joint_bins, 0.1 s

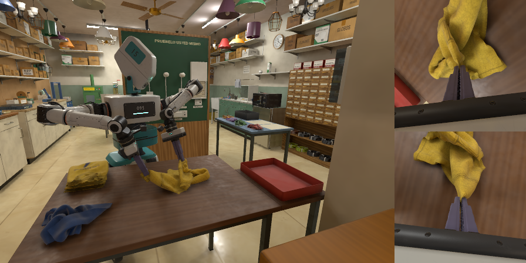R joints 100 48 -105 97 -70 63 -26, 504 -152 903, 7 39 -92, 94 -34 -7, 4. L joints 120 13 -122 106 92 -66 27, 477 72 903, 32 13 -94, -82 -46 -35, 2. Torso joints 318. Base. Camera 1298 -511 1306, -74 63 -24, 64 76 0

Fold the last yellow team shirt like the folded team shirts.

133 128 129 130 126 133 127 10 134 137 129 130 134 128 115 6 128 128 128 128
